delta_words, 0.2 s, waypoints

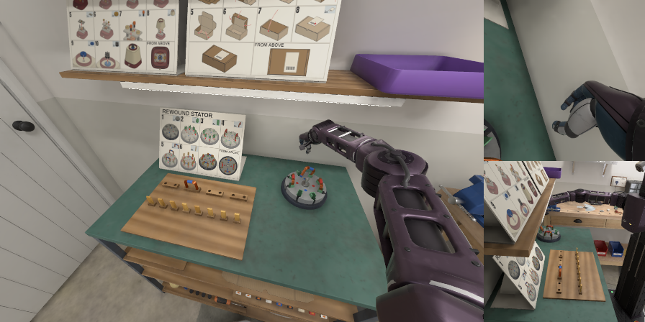R 292 432 610, 28 95 17, -26 -10 96, 13, tips 12 21 104, 13 57 105, 5 37 63, -8 34 56, -18 33 49. Base. Head -7 39. Camera 1417, 0 64 77, 100 0 0

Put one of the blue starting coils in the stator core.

R right 1 up 1 near 9 tipnear 2 cw 1 tipleft 3 close 1t500500500i500500500m500500500r500500500l500500500 B500500500 E501501
